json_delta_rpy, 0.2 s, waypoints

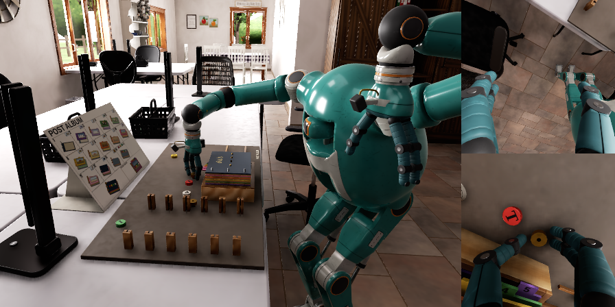R 518 -236 772, -1 1 -100, 15 -99 -1, 37, tips 0 -27 145, 12 27 147, -12 26 147. L 319 424 1053, 0 0 -100, 0 -100 0, 126, tips 0 75 145, 12 -74 147, -12 -74 147. Base. Camera 776 847 1275, -33 -88 -35, -94 35 1

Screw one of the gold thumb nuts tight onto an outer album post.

{"right": {"position": {"x": 0.1, "y": 0.1, "z": -0.1}, "rotation": {"roll": 0.0, "pitch": -0.1, "yaw": 0.0}, "grip": 0.22, "thumb": {"thumb_x": 0.0, "thumb_y": 5.0, "thumb_z": 0.0}, "index": {"index_x": 0.0, "index_y": -5.0, "index_z": 0.0}, "middle": {"middle_x": 0.0, "middle_y": -5.0, "middle_z": 0.0}}, "base": {"forward": -0.2, "left": -0.2, "turn_left": 0.0}}
